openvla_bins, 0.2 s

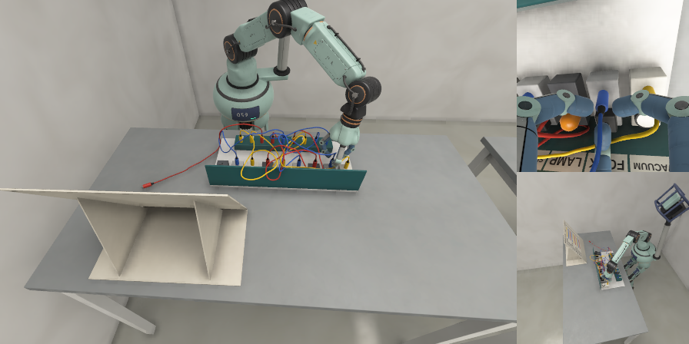R 261 -43 853, -13 73 68, 75 52 -42, 24, tips 0 -19 133, 17 10 132, -18 10 133. Base. Camera 688, -2 -67 -74

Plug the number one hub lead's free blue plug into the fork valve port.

128 127 128 130 129 126 42 128 128 128 128 128 128 128 128 128 128 128 128
